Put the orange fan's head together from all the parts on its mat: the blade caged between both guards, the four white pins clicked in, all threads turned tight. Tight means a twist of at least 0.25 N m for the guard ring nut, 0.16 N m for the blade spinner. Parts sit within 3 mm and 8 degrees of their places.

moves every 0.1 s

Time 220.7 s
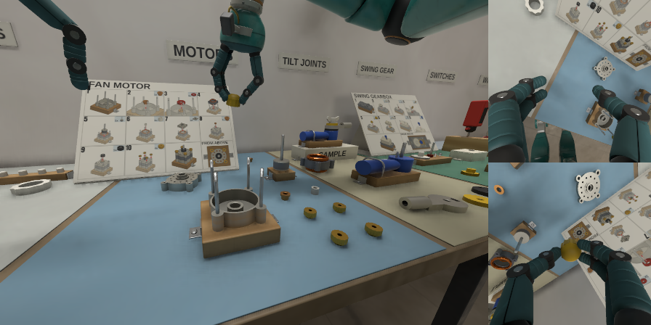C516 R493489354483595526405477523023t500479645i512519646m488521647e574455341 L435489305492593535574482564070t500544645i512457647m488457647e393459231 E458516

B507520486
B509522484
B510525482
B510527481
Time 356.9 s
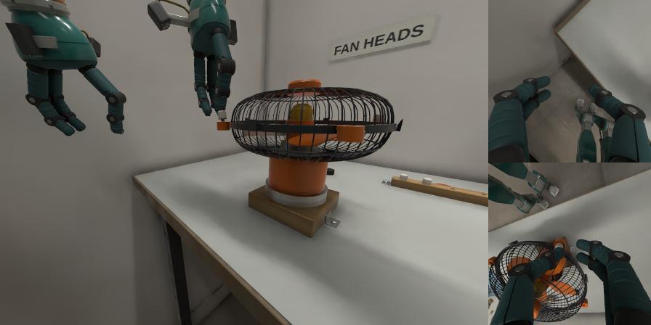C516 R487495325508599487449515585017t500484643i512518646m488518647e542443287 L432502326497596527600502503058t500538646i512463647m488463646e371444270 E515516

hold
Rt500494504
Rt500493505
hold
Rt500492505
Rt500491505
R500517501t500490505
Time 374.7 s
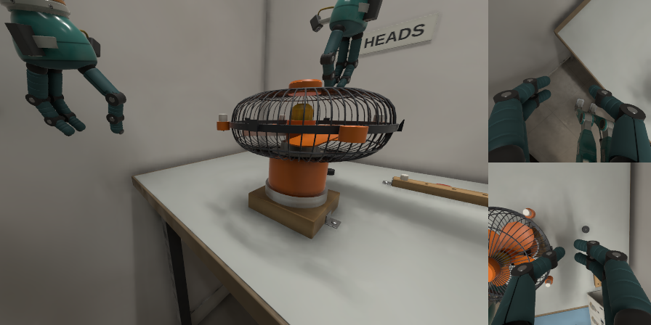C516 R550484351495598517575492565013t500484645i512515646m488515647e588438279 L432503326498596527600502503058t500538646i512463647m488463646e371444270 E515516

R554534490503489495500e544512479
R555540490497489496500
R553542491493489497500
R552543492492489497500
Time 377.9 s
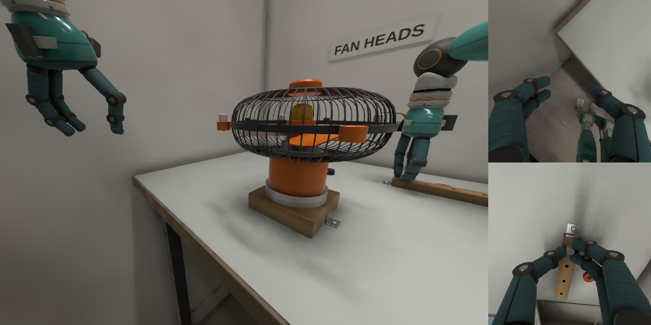C516 R594533344500600500551500586005t500486645i512511646m488507647e608462271 L432503326497596527600502503058t500538646i512463647m488463646e371444270 E515516

Rt500507498m500497498
Rt500506498
R500501500i500495498
hold
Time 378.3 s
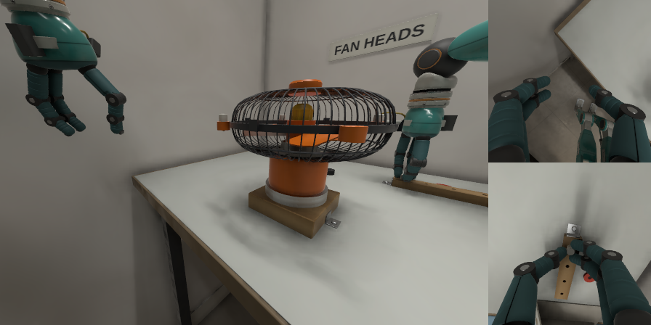C516 R594533344500600500551500586003t500488645i512510647m488506646e608462271 L432503326497596527600502503058t500538646i512463647m488463646e371444270 E515516

hold
R500489500
R499475499500499500500
R496457497501496500500
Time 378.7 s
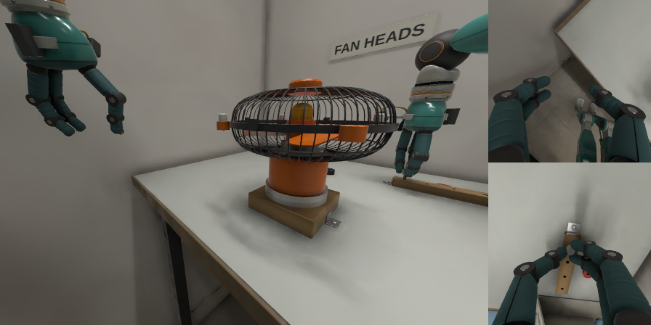C516 R594528343500600500550500586003t500488645i512509646m488506646e608460271 L432503326497596527600502503058t500538646i512463647m488463646e371444270 E515516

R491446493503491499500e506470489
R480447484507479497500
R470455476510468496500
R465462472511463494500
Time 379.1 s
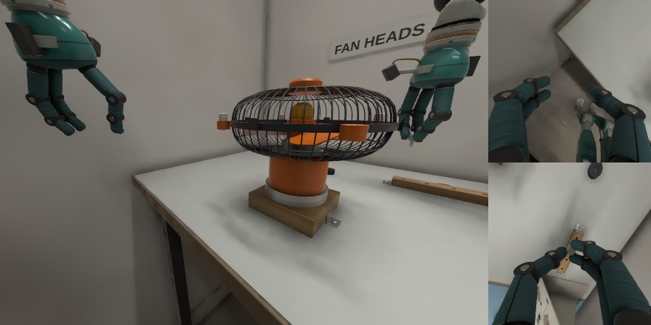C516 R586507337502599510523490597003t500488645i512509646m488506646e614448263 L432502326497596527600502503058t500538646i512463647m488463646e371444270 E515516

R464466472510462493500
R463468471508461492500e507482482
R463468471505461492500e503481486
R462467472503461492500
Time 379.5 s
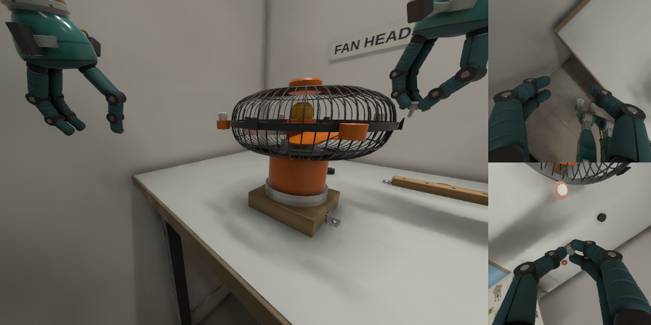C516 R570492325503597525465478591003t500488645i512509646m488506646e618440254 L432502326497596527600502503058t500538646i512463647m488463646e371444270 E515516

R462468472501462491500
R462473472499462491500
R462477472498461491500
R463484472495461491500i500494498m500499500e486486509
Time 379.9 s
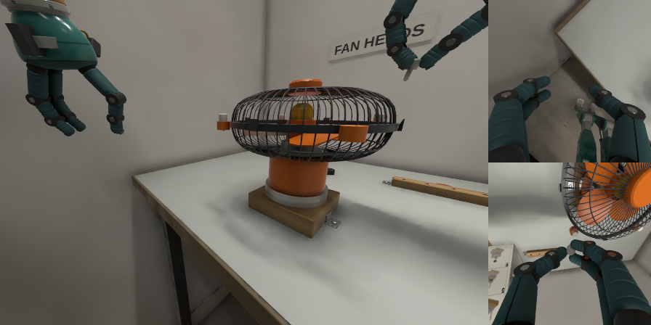C516 R554480313500596527419485557003t500488645i512509646m488506646e615435255 L432503326497596527600502503058t500538646i512463647m488463646e371444270 E515516

R463489473493461491500e482488514
R463494474492462491500e479492519
R463499474491462492500e477496522
R464502474490462493500e475497522
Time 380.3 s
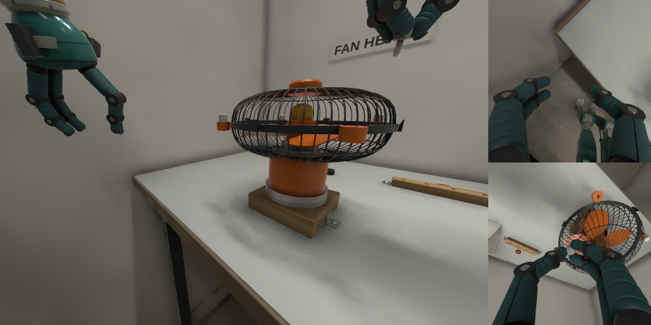C516 R539477301501599516400500504003t500488645i512509646m488507646e606431262 L432503326497596527600502503058t500538646i512463647m488463646e371444270 E515516

R465507475489462494500e475501523
R467519476490465496500
R471531480492470498500
R483535488495481499500
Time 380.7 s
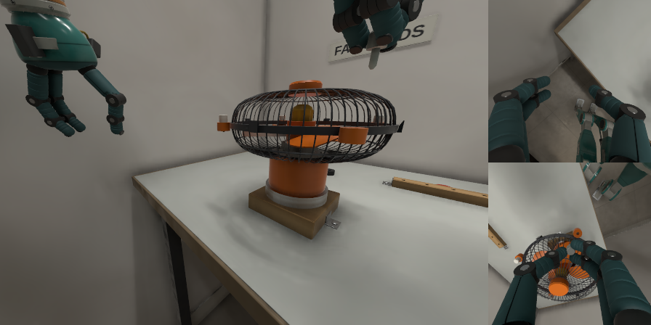C516 R525485290502600503411504454003t500488645i512509646m488507646e596434272 L432503326497596527600502503058t500538646i512463647m488463646e371444270 E515516

R493527495498492500500
R499515499
R500505500
hold
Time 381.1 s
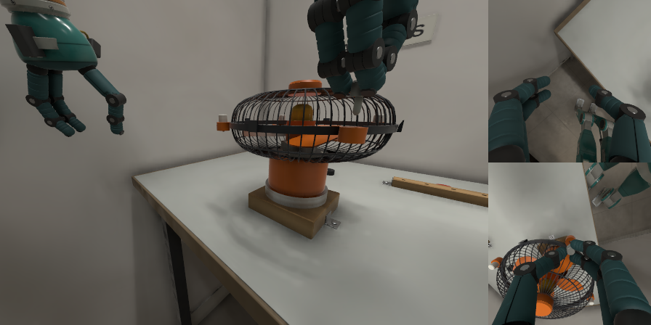C516 R523492289502600502415503447003t500488645i512509646m488507646e595438275 L432503326497596527600502503058t500538646i512463647m488463646e371444270 E515516

hold
hold
Rt500506498i500493497
hold
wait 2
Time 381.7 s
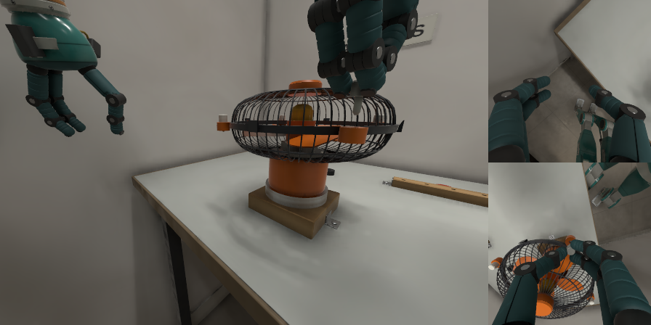C516 R523492289502600502415503447002t500488645i512509646m488507646e595438275 L432503326497596527600502503058t500538646i512463647m488463646e371444270 E515516

hold
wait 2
R501503501498500501500t500508497i500491496m500496499
R501507501498500503500i500490496
R501510500498500503500t500509496m500496498
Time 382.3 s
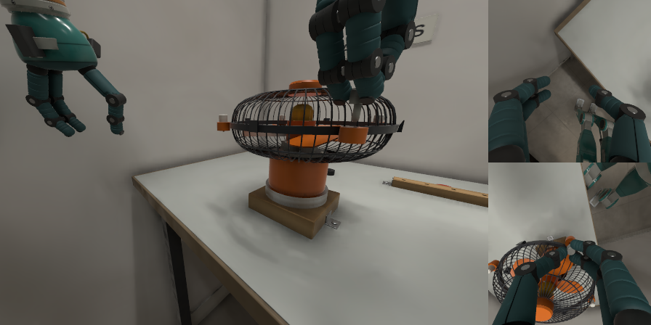C516 R523494289500600500415499448002t500489645i512509646m488506646e596440275 L432503326497596527600502503058t500538646i512463647m488463646e371444270 E515516

R501510500
R500510500
R500509500
R500507500
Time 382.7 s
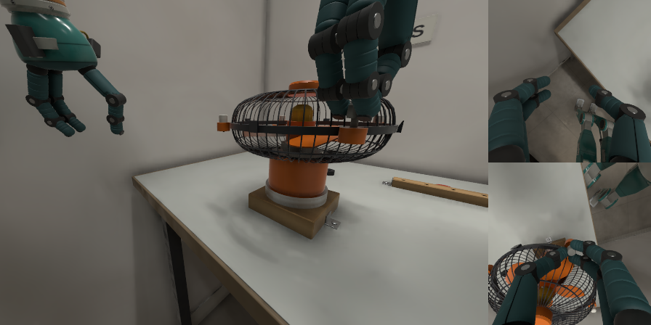C516 R523497289499600499415499448000t500490644i512509646m488505645e597442275 L432503326497596527600502503058t500538646i512463647m488463646e371444270 E515516

hold
hold
Rt500507497i500490495m500498500
hold
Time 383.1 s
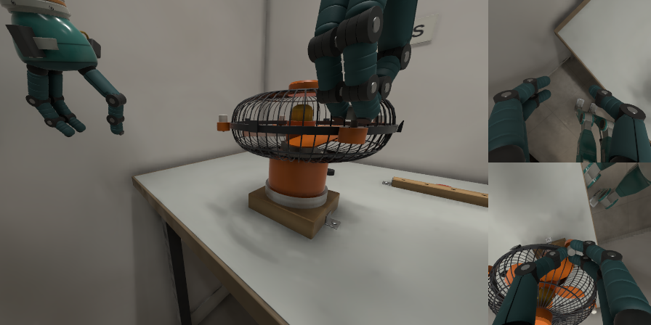C516 R523497289499600499415499448000t500490644i512509646m488505646e597443275 L432503326497596527600502503058t500538646i512463647m488463646e371444270 E515516

hold
Rt500504499i500495499m500499500
R499501500t500501500i500500501m500500499
R499500499t500499500i500502501m500502500
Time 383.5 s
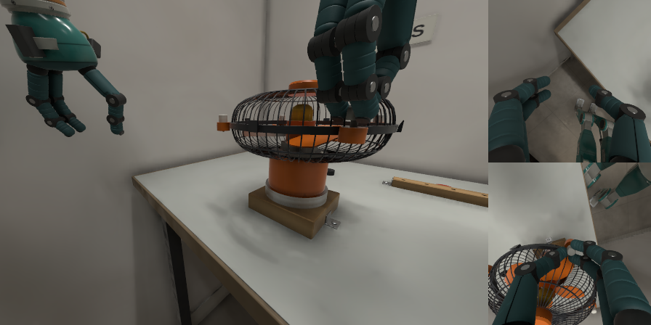C516 R523497289499600499415499448002t500489645i512510646m488505646e597443275 L432503326497596527600502503058t500538646i512463647m488463646e371444270 E515516

R498498499500500499500t500497500i500503500m500503500e497495501
R497492498502500496500t500496500i500504500m500505500e491488501
R494486496505500493500t500493500i500507500m500511500e485481502
R488487493506500492500t500493500i500506500m500511501
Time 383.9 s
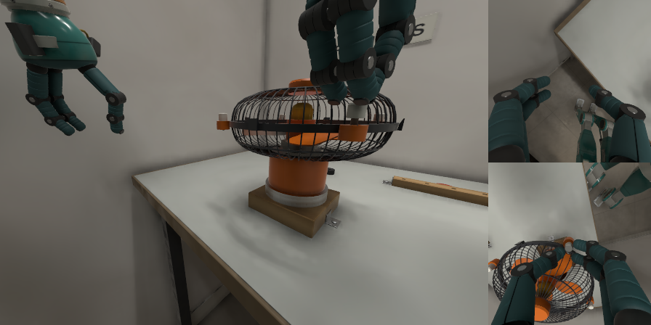C516 R521493288506600504415507448013t500483645i512515647m488512645e593438276 L432502326497596527600502503058t500538646i512463647m488463646e371444270 E515516

R484493490505500492500t500496500m500508501
R488498493503500494500
hold
hold
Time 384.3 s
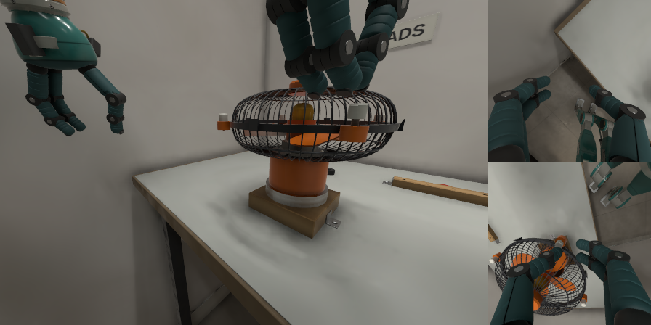C516 R518492286513599508416515448020t500480645i512518647m488517646e585433278 L432503326497596527600502503058t500538646i512463647m488463646e371444270 E515516

hold
hold
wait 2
R499504499
R499507499
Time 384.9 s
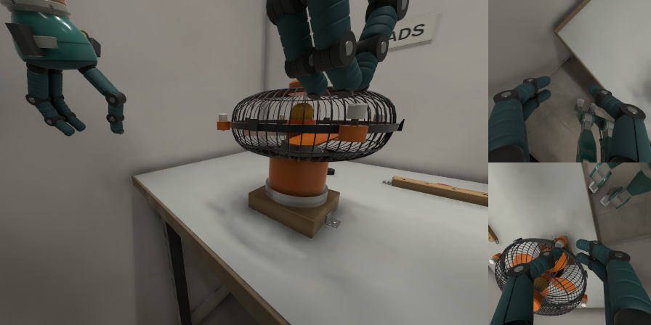C516 R518492286512599508416514448020t500480645i512518647m488517646e585433278 L432503326497596527600502503058t500538646i512463647m488463646e371444270 E515516

R499508499
R500507500
R500507500
R501509500t500500501
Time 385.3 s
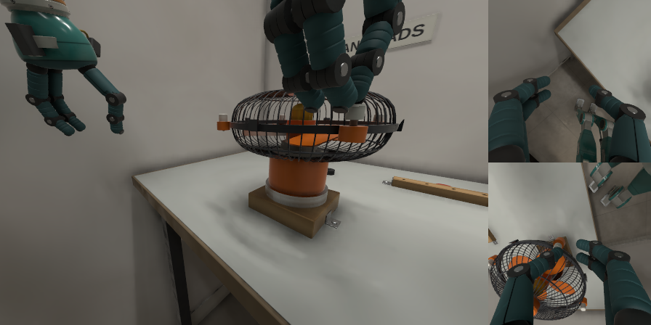C516 R517495286513599508416515448019t500482644i512518647m488517646e585435279 L432503326497596527600502503058t500538646i512463647m488463646e371444270 E515516

R501512500
R501514500
R501516500t500497503
R501519500t500496504
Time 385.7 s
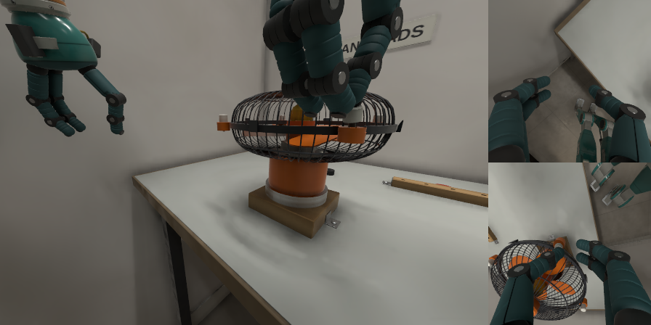C516 R517495286514599509416516448017t500484643i512518647m488517646e584435279 L432503326497596527600502503058t500538646i512463647m488463646e371444270 E515516

hold
Rt500494505
hold
Rt500493505
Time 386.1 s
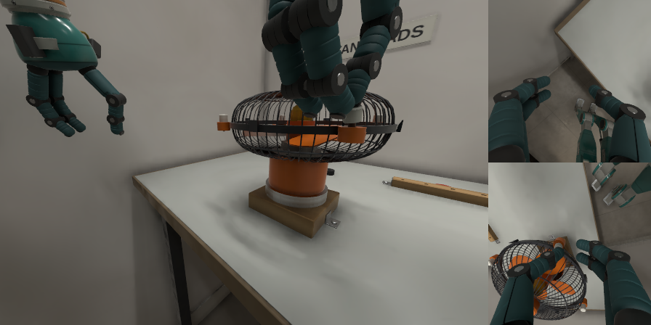C516 R517495286514598510416517448017t500483643i512518647m488517646e584435279 L432503326497596527600502503058t500538646i512463647m488463646e371444270 E515516

Rt500493506
R502519501497500503500t500493506
R502518501t500492506
R502515501
R502511501t500491505
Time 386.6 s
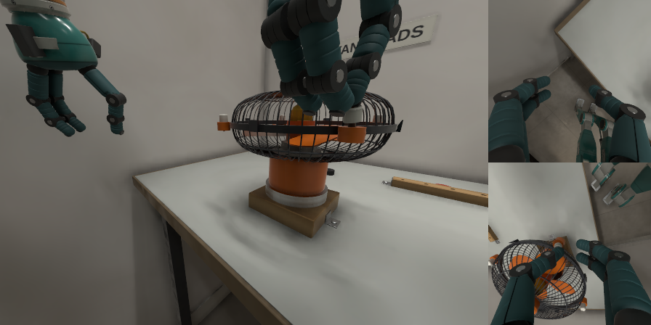C516 R517495286514599510416517449018t500483645i512518647m488517646e584435279 L432503326497596527600502503058t500538646i512463647m488463646e371444270 E515516

R502507501
R503504501t500491504
R503500501
R502498501
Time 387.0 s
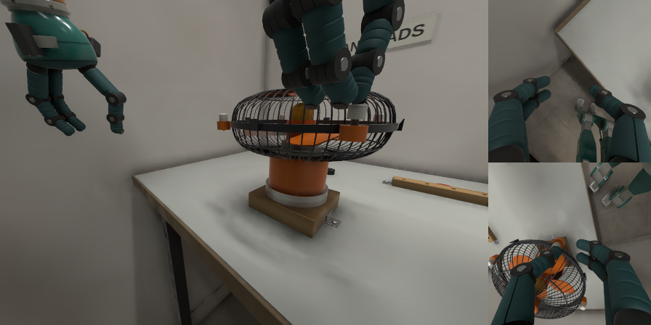C516 R517494285513599508416515448023t500477649i512518647m488517646e584434279 L432503326497596527600502503058t500538646i512463647m488463646e371444270 E515516

R501498501t500496500
Rt500501498
Rt500506497
Rt500506497
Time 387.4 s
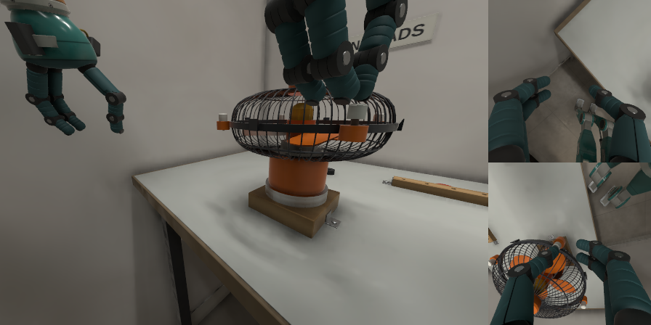C516 R517493286512599507416514448025t500476648i512518647m488517646e585435278 L432502326497596527600502503058t500538646i512463647m488463646e371444270 E515516

Rt500505498
hold
hold
R500501500
R501502501
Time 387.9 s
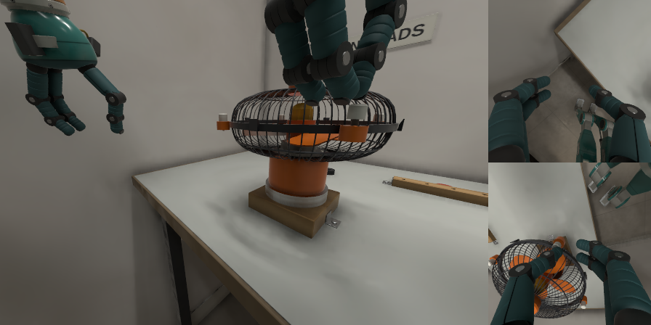C516 R517493286512599507416514448020t500481646i512518647m488517646e585435278 L432502326497596527600502503058t500538646i512463647m488463646e371444270 E515516

R501505501
R501507501
R500507500
R500510500
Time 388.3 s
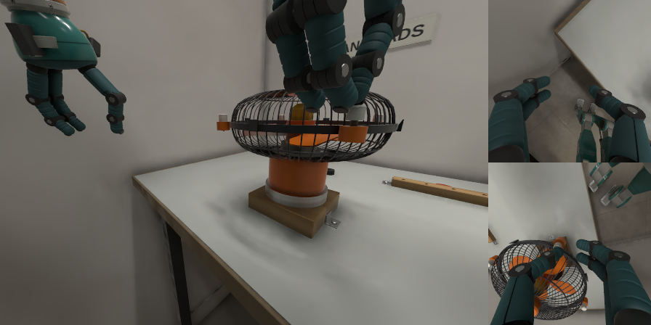C516 R518495286512599508416515448018t500482645i512518647m488517646e585435279 L432503326497596527600502503058t500538646i512463647m488463646e371444270 E515516

R501512500
R501514500t500497501e502504501
R501516500t500496502
R501518500t500495503
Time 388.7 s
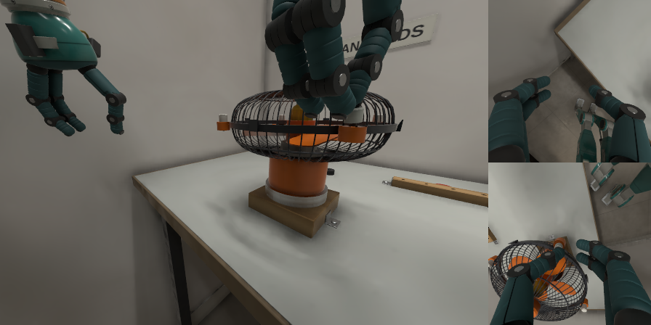C516 R518495286513599509416516448016t500484642i512518647m488517646e585435279 L432503326497596527600502503058t500538646i512463647m488463646e371444270 E515516

Rt500494504
Rt500493505
hold
Rt500492506
hold
Rt500491506
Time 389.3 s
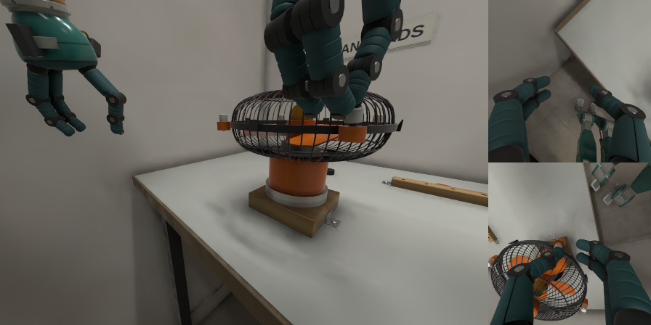C516 R518495286514599510416517448017t500484643i512518647m488517646e584434279 L432503326497596527600502503058t500538646i512463647m488463646e371444270 E515516

R502518501t500490506
R502519501t500490506
R502520501t500489506
Rt500489506
Rt500488506
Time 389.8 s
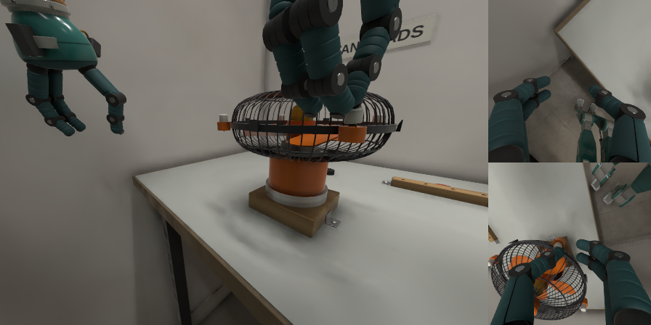C516 R517495286514599510416517449018t500483644i512518647m488517646e584434279 L432503326497596527600502503058t500538646i512463647m488463646e371444270 E515516

Rt500488506
hold
Rt500487506
hold
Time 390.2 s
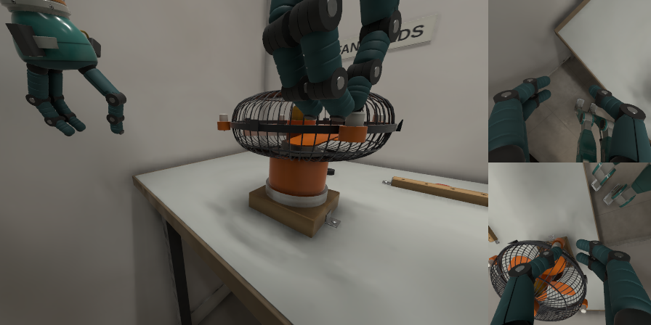C516 R517496286514598510416517449021t500479647i512518647m488517646e584435279 L432503326497596527600502503058t500538646i512463647m488463646e371444270 E515516

R501501502500500500500t500491504i500499500 L501501502
hold
Rt500497501
Rt500506497
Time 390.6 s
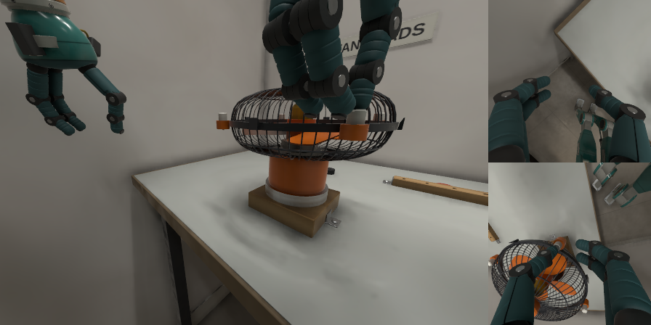C516 R518495286515598510416518449027t500473650i512517646m488517646e583434279 L432502326497596527600502503058t500538646i512463647m488463646e371444270 E515516

Rt500508496
Rt500509495
Rt500508496
R499503500t500508496
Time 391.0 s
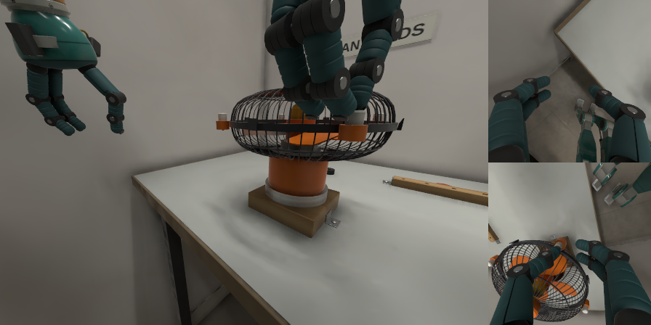C516 R518496286515598510416518449023t500477646i512517646m488517646e584434279 L432503326497596527600502503058t500538646i512463647m488463646e370444270 E515516

R498505499t500509497
Rt500509497
R498504499t500510497
Rt500511497
Rt500512497
hold
Rt500513497
R497501499t500506498i500506500m500506500
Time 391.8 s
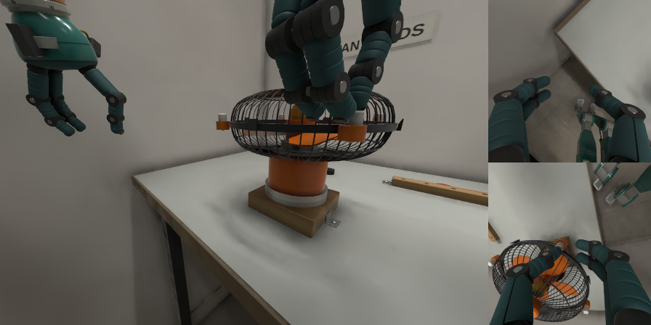C516 R518496286515598511416519449022t500478646i512517646m488517646e584434279 L432503326497596527600502503058t500538646i512463647m488463646e370444270 E515516

R497489498t500497499i500515500m500514500
R499473498t500493498i500515500m500515500
R512460500501500502500t500487500
R527460502503500504500t500489501
